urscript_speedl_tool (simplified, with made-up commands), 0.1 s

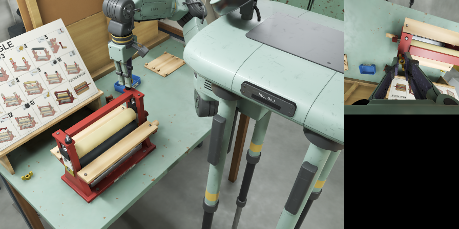R -148 646 884, 0 100 0, -46 0 -89, 13. Base. Camera 928, 0 67 74, 100 0 0

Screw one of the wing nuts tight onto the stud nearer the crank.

speedl(in_tool([-0.003, -0.001, 0.018, 0.00, 0.00, -0.14]), a=5)
rq_move(254)
set_base([0.000, 0.000, 0.00])
